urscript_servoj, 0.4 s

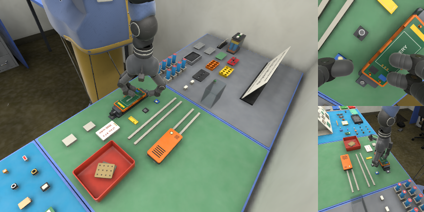R joints 120 33 -120 136 -65 9 -37, 523 -131 854, -1 -2 -100, -69 -72 2, 48, tips 0 -36 159, 15 34 160, -15 34 160. Torso joints 558. Camera 908 -416 1325, -47 47 -75, 64 76 8
servoj([2.0972, 0.5712, -2.0893, 2.3816, -1.1279, 0.1631, -0.6526])
rq_move(175)
set_thumb([0.000, -0.036, 0.159])
set_index([0.015, 0.034, 0.160])
set_middle([-0.015, 0.034, 0.160])
set_torso([0.558])

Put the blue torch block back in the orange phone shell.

servoj([2.0793, 0.5134, -2.0817, 2.3398, -1.1186, 0.1529, -1.0713])
set_thumb([0.000, -0.037, 0.158])
